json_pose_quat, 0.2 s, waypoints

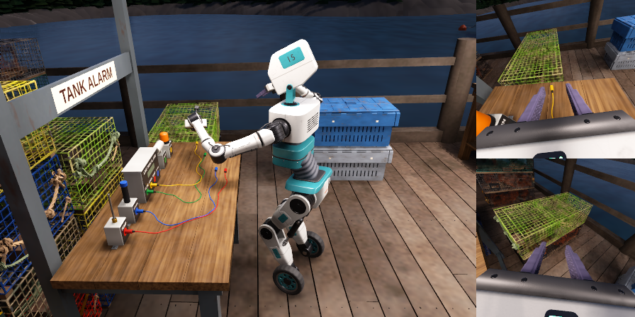R 478 -415 269, 79 -21 -58, -25 -97 0, 50. L 650 124 163, 48 -69 -54, -83 -56 -1, 54. Base. Camera -648 1702 912, 48 -76 -43, -85 -52 -4
{"right": {"position": [0.478, -0.415, 0.269], "rotation": [0.059, 0.881, -0.112, 0.456], "gripper": 0.050}, "left": {"position": [0.650, 0.124, 0.163], "rotation": [0.220, 0.775, -0.412, 0.425], "gripper": 0.054}, "base": [0.000, 0.000, 0.000]}

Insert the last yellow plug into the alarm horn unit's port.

{"left": {"position": [0.679, 0.102, 0.127], "rotation": [0.210, 0.785, -0.400, 0.424]}}
